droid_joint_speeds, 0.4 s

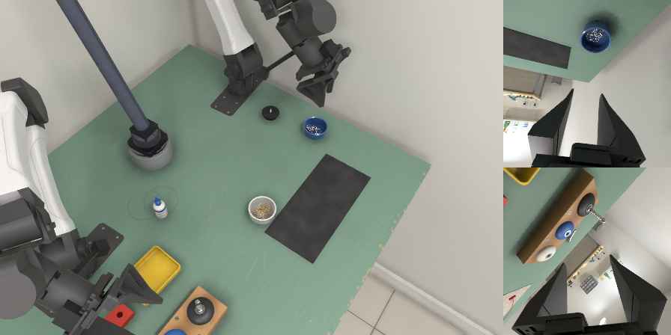R joints -37 -55 153 30 51 15, 277 -320 124, 87 13 -48, 20 80 57, 75. L joints 16 -35 134 40 105 14, 306 266 132, 68 8 -73, -8 100 4, 45. Camera 522 -388 795, -31 49 -81, 85 53 0

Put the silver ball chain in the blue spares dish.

[0.00, 0.00, 0.00, 0.00, 0.00, 0.00, 0.00, -0.02, 0.05, -0.20, 0.12, 0.00, -0.01, 0.40]
